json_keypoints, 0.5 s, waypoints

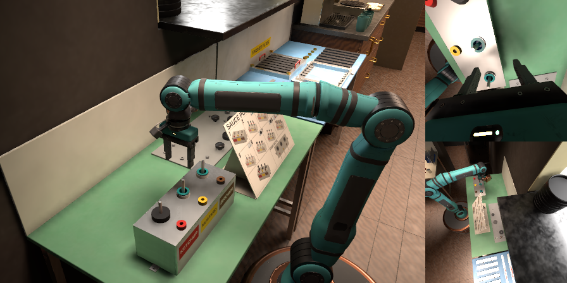R 498 165 1018, 0 1 -100, 100 0 0, 72. Base. Camera -27 892 1666, 41 -73 -54, -86 -51 3
{"arm": {"points": [498.1, 163.6, 1138.0, 451.9, 164.7, 1018.1, 543.7, 165.0, 1017.9]}, "base": [0.0, 0.0, 0.000]}

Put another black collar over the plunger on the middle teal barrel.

{"arm": {"points": [551.9, -47.1, 1122.1, 505.7, -48.6, 1002.3, 597.5, -46.3, 1002.0]}, "base": [0.0, 0.2, 0.000]}
